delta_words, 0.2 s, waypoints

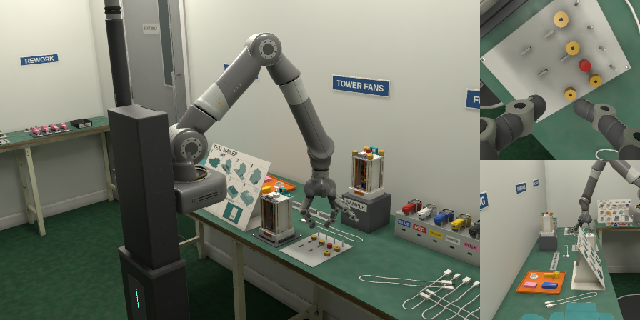R 258 760 1587, 0 100 -1, 100 0 3, 30, tips 0 -28 176, 30 124 157, 0 25 178, -30 124 157. Base. Camera 881, -1 31 95, 100 4 0

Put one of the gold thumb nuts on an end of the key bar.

R right 22 down 49 near 31 tipaway 1 cw 8 open 1t500500500i500500500m500500499r500500500 B499500500
